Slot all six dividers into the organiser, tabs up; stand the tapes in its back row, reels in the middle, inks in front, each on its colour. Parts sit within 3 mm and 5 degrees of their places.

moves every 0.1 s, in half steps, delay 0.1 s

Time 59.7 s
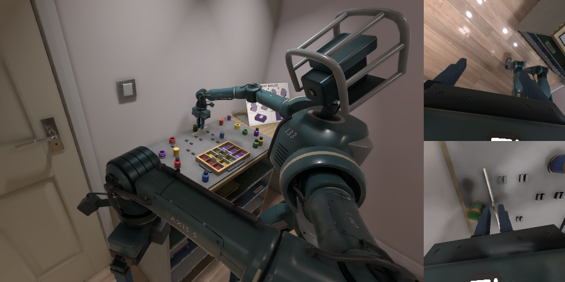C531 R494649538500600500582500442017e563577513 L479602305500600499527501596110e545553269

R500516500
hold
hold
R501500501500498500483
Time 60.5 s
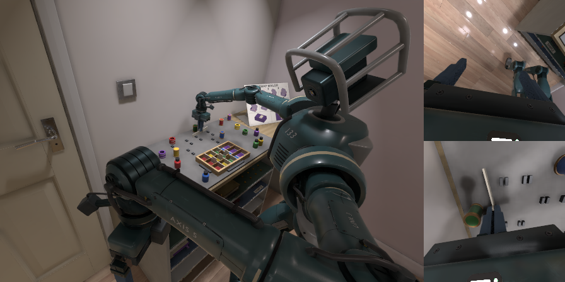C531 R494652538500600500582500443002e563579513 L479602305500600499527501596110e545553269

hold
R500488500
R501472499
R502448496
R506430492500496500500
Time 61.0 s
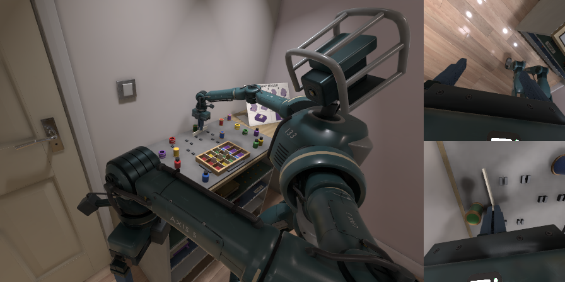C531 R494650538500600500582500443002e563578514 L479602305500600499527501596110e545553269

R517440480500486500500
R527464470501476499500
R536484462501468499500
R542494454500464500500
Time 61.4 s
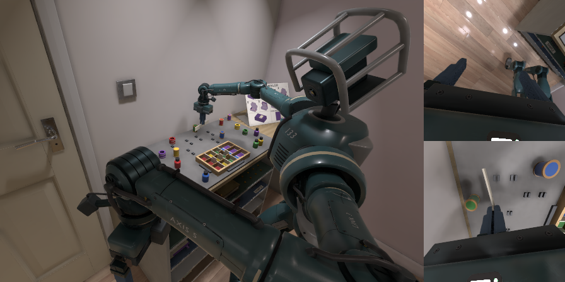C531 R497638534500600501587500451002e570572517 L479602305500600499527501596110e545553269

R545500451499464499500
R546502450499462499500
R545502451500462500500e545496514
R542500451500464500500e542496511
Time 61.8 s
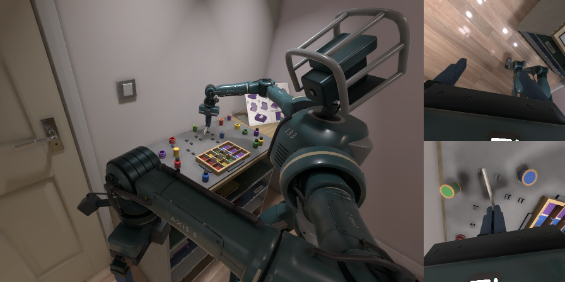C531 R507637524500600501597500477002e582571521 L479602305500600499527501596110e545553269

R545500451501464499500e536496507
R545500451501462499500
R543500453500462500500
R545500451500462500500
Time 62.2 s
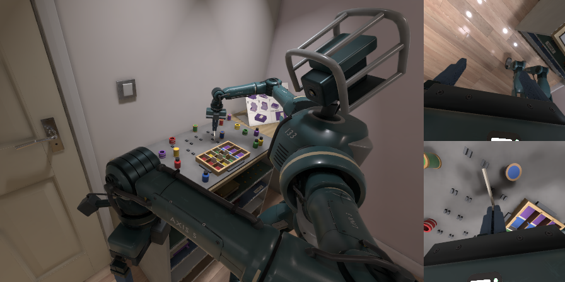C531 R517637513499600503600500506002e591570523 L479602305500600499527501596110e545553269

R543500453500464500500
R542500451500464500500
R542500451500462500500
R545500451500462500500
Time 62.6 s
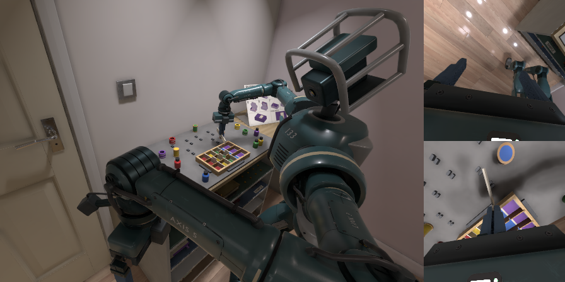C531 R526637503498600503594501533002e599572524 L479602305500600499527501596110e545553269

R545500451500464500500
R543500453501464499500
R540502455501466499500
R535502461500470500500
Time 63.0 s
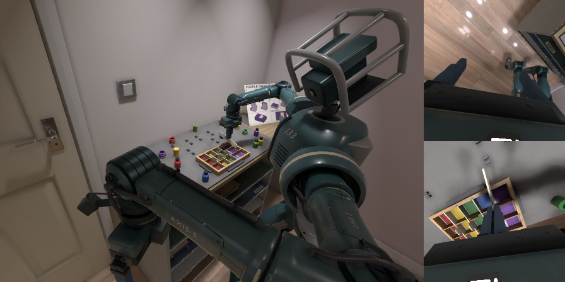C531 R536637492497600503581500559002e604573525 L479602305500600499527501596110e545553269

R525500472499478499500
R516502482499486499500
R508518490
R503530497
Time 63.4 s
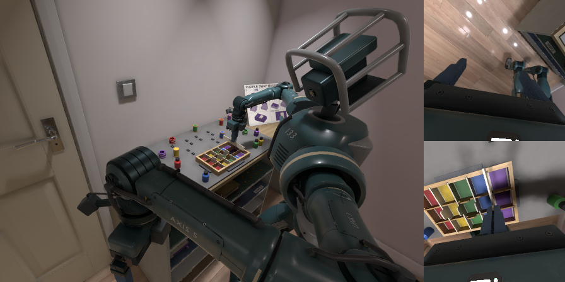C531 R542637486497600503569500572002e607574525 L479602305500600499527501596110e545553269

R499528501
R499520501
hold
hold
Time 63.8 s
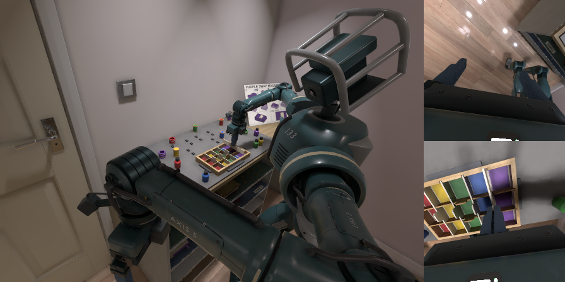C531 R542643485497600503569500572002e606575525 L479602305500600499527501596110e545553269

hold
R500500500501500501500
R500504500
R500506500501500501500
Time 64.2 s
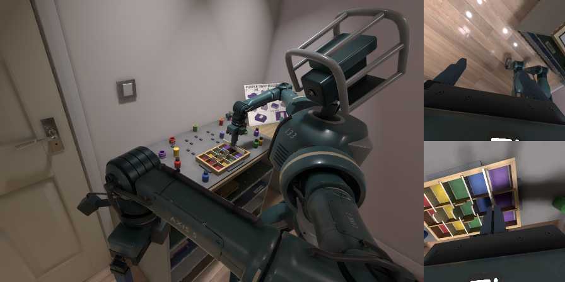C531 R542643485496600503569500572002e606575525 L479602305500600499527501596110e545553269

R500506500
R501508499
R501508499
R501508499
